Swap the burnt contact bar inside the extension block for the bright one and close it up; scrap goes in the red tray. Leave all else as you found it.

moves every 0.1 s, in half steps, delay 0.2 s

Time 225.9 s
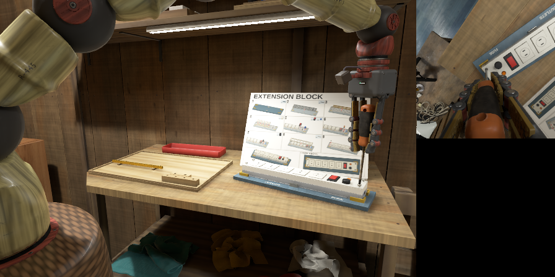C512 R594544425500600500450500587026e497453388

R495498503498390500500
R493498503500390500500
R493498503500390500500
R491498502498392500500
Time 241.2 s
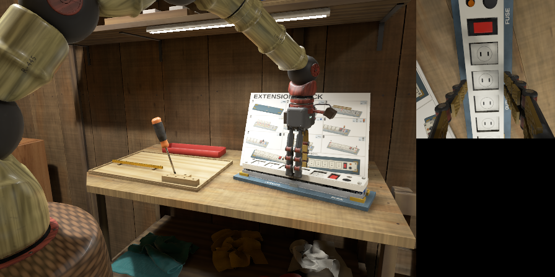C512 R564567455500600500437500422065e484451404

hold
R498492500
R496492499
R496490499
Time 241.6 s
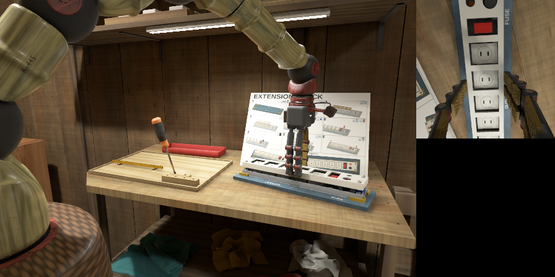C512 R564567455500600500437500422065e484450404

R498492500
R498494500
hold
hold
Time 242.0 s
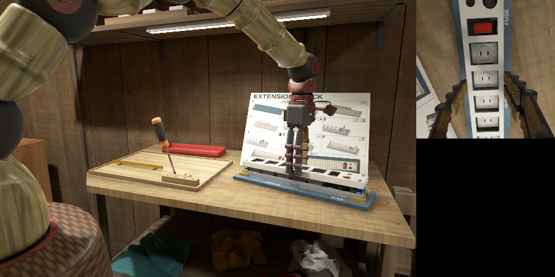C512 R564566455500600500437500422065e484450404

hold
hold
R497494497
hold
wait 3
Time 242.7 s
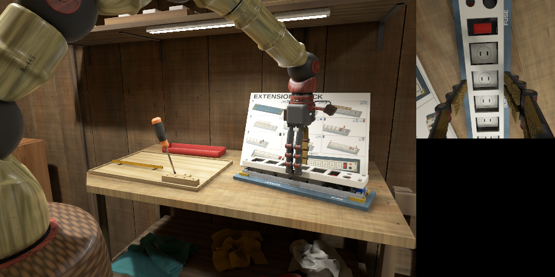C512 R564565455500600500437500422065e484450403

R494472501
R489450504
R470452516500498500500
R445474527500496500500
R425490541500494500500
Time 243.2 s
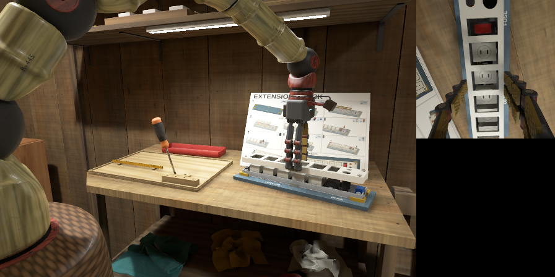C512 R563559455500600500437500422065e481446403

R411490550500494500500
R404492553500494502500
R404492553500494502500
R407494551502494502500
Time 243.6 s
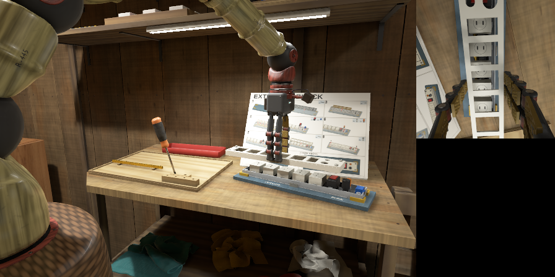C512 R549558463501600500440500420065e473441405

R407494551502494500500
R405496549502494502500
R405496551500494502500
R407494551500494502500
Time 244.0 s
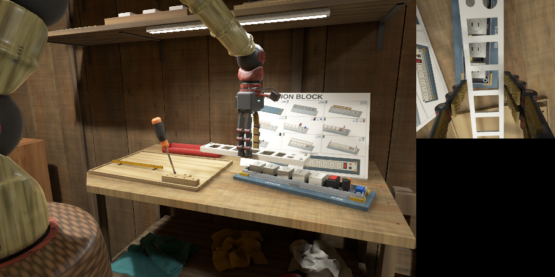C512 R526557476501600500444500417065e460436410

R407496551502492502500
R409496550502492500500
R409498550502494500500
R407508549502494502500
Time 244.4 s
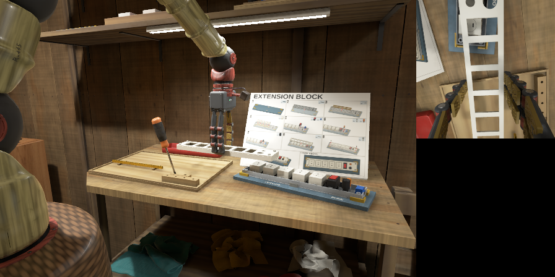C512 R508557486500600500448500415065e453434413

R410518548500494502500
R412524548500494502500
R412526548502494502500
R414526545502494500500
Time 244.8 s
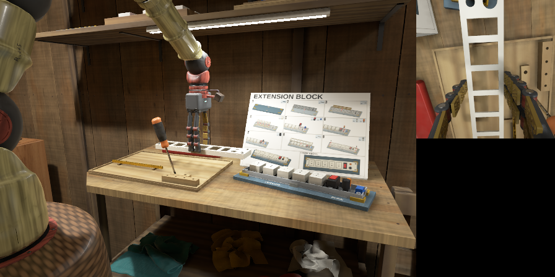C512 R488559497500600499452500412065e445434419

R421524542502494500500
R442530530
R466538517502498502500
R487536505
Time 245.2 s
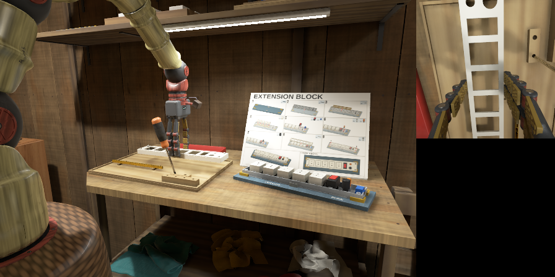C512 R469566508500600499456500410065e437438426

R498530498
R501514496
hold
hold
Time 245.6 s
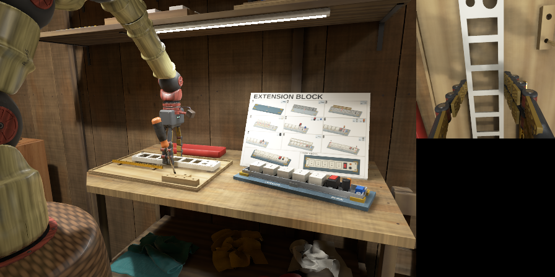C512 R465575510499600500457499410065e437442430

hold
hold
hold
R503496497
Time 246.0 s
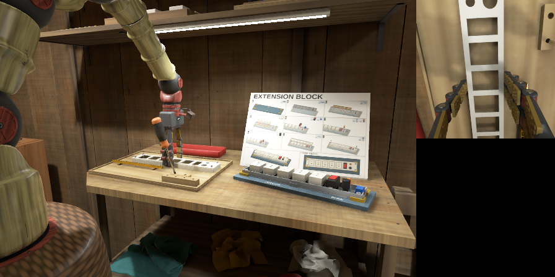C512 R465575510499600500457500410065e437442430

R505496497
hold
hold
hold
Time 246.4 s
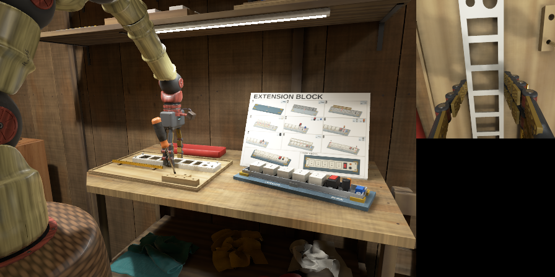C512 R465575510499600500457500410065e437442430

R499496496500500500515
hold
R500496498
hold
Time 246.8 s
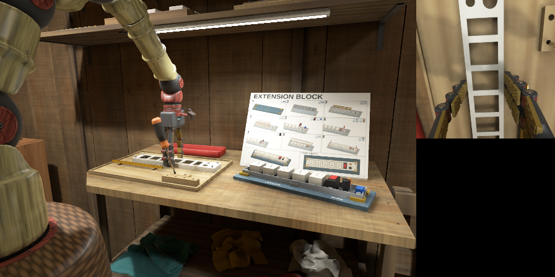C512 R465575510499600500457499410065e437442430

hold
hold
hold
hold
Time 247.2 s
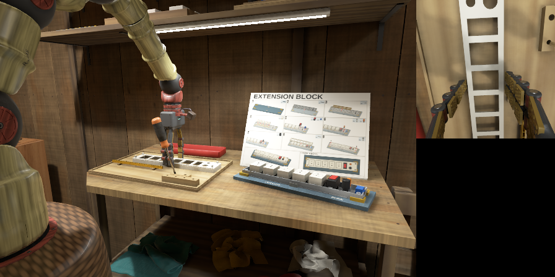C512 R465575510499600500457499410080e437443430

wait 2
R503474495
R508454492500500500480
R528456484502502498500
R554476471500506500500
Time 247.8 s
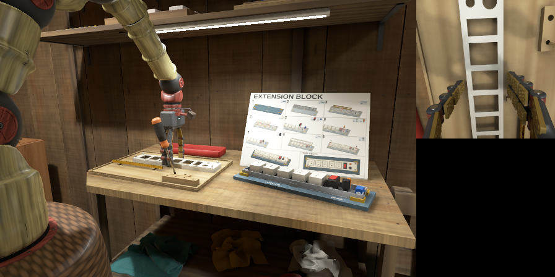C512 R466572510499600500457499410080e437440428

R580488460500508500500
R601488452500508500500
R606486445500510500500
R606486445500510498500
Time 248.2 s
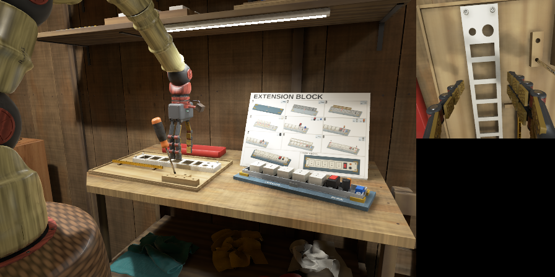C512 R479567504499600500453500412080e444438423

R606486447498510498500
R606486447498510498500
R608488446498510498500
R607490444498510498500
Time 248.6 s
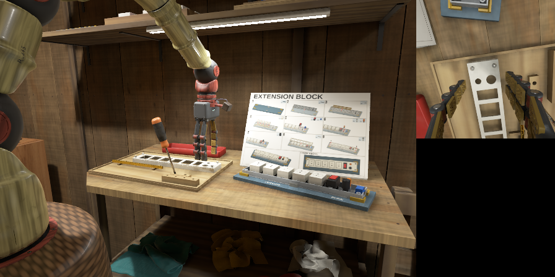C512 R502565493499600500446500416067e454439418

R606488446500510498500
R603488449500510498500
R588488456500508498500
R567490466498506498500
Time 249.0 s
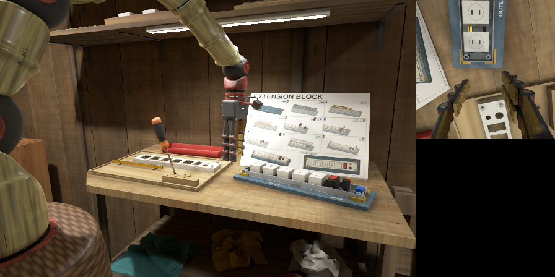C512 R526563481499600500440500420060e465441413

R535494479
hold
R498496500500500498500
R496496499
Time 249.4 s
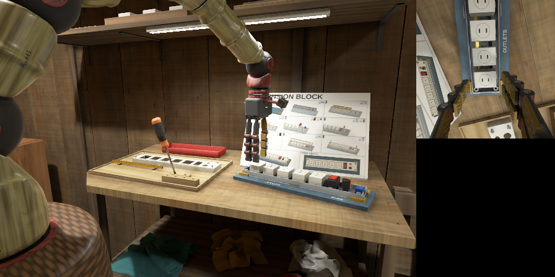C512 R538562476500600500437500422060e470443412

R498502498500500500497
R498526500
R496548501500500498500
R496538499
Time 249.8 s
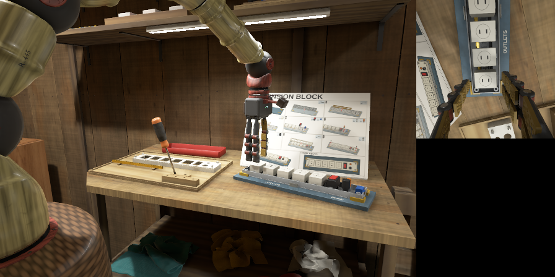C512 R538563476500600500437500422060e470444412

R498510498
R498494498
R497496497500500500460
R498496498500500500460
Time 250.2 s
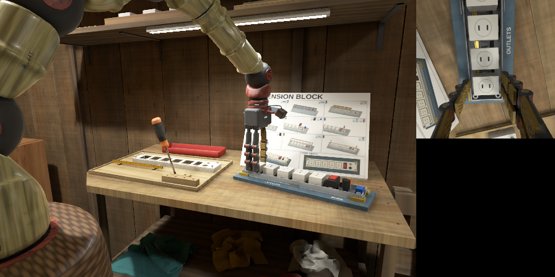C512 R537570476501600500437500422057e471446413

R500496500500500500460
R500496498500500500460
R498496498500500500490
R498496498502500500490
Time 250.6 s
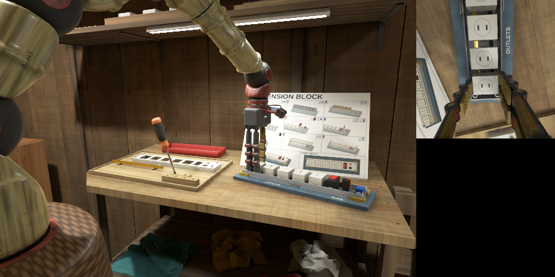C512 R537570476501600500437500422045e471446413

R498496498502500500490
R500496498500500500500
hold
hold
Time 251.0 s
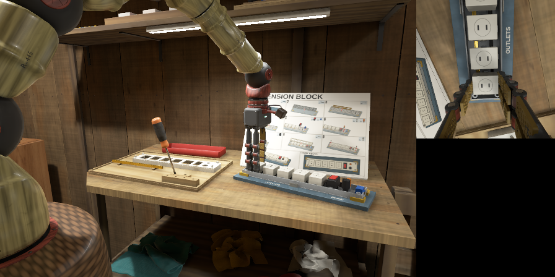C512 R537570476500600500437501422045e471446413

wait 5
R496498499
hold
hold
R498466498
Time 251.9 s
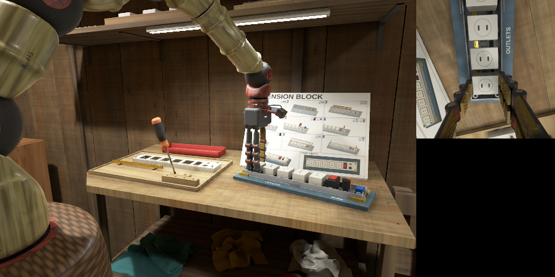C512 R537570476501600500437500422045e471446413

R497440493
R492442480
R487468458
R483486429
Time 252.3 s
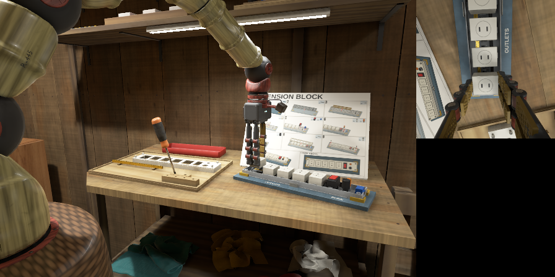C512 R537562475501600500438501422045e468441410

R479496407
R479510411
R481528428
R484554443498500500500
